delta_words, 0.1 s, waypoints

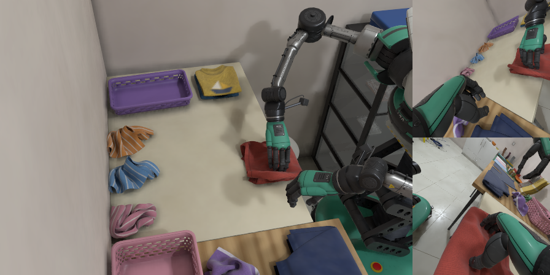R 250 992 925, 1 100 -2, 13 -2 -99, 76, tips 13 1 124, 21 93 125, 4 92 125, -13 87 122, -28 89 109. L 258 848 646, -13 99 6, 90 14 -40, 20, tips 15 -30 125, 21 -64 125, 4 -65 125, -13 -65 122, -28 -67 109. Base. Camera 1772, 0 69 72, 100 0 0

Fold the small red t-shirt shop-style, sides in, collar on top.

R left 2 up 33 near 1 tipnear 4 cw 7 open 11t502496500i500504500m500506500r500512500l500510496 L right 0t499500499i500500500m500500500r500500500l500499500 B500500500
